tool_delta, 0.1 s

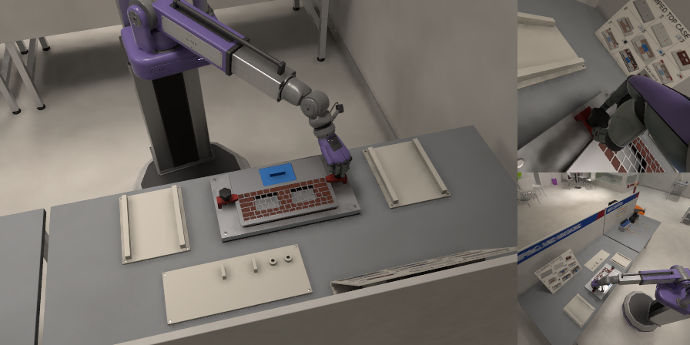R 197 1198 1016, 0 100 0, 56 0 -83, 11, tips 11 24 122, 16 67 123, 6 33 80, -8 30 73, -16 30 63. Base. Camera 1283, -3 76 65, 100 4 0

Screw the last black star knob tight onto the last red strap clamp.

R500500500500500526489t509538482i507460484m500499496r500499496l501499497 B500500500
